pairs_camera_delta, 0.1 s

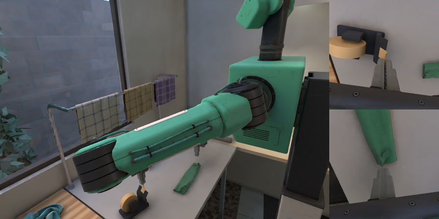R 195 268 1105, 7 94 34, -82 -14 56, 0. L -104 333 853, 9 93 37, 74 -31 59, 2. Base. Camera 730, -5 -94 -34

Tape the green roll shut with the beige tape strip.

R: position x=+0 y=+0 z=+0 grip=+2 | L: position x=-3 y=+1 z=-2 rotation rx=+3.2 ry=+0.9 rz=-3.0 grip=+1 | base forward=+0 left=+0 turn_left=+0.0
